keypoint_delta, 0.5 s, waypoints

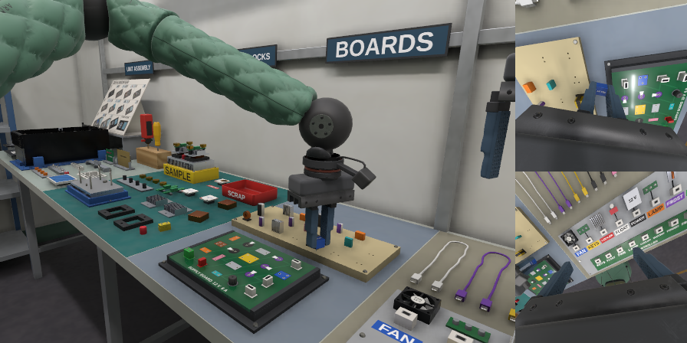R 296 77 307, 0 100 0, 49 0 -87, 110. L 115 255 549, 0 100 0, -91 0 -42, 19. Camera 308, 0 23 97, 100 -1 0

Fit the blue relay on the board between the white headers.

R500500500 L465500471532501497467501504
